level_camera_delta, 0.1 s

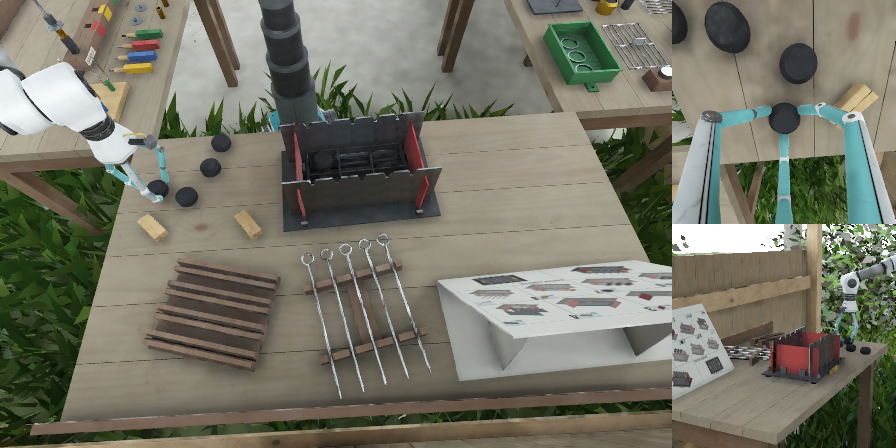R -466 674 444, 0 100 0, -54 0 -84, 45, tips 0 -28 199, 25 15 199, -25 15 199. Base. Camera 697, -4 89 45, 100 4 0

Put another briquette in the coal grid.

R501495501500500500484t500513497i483490495m517489494 B500500500
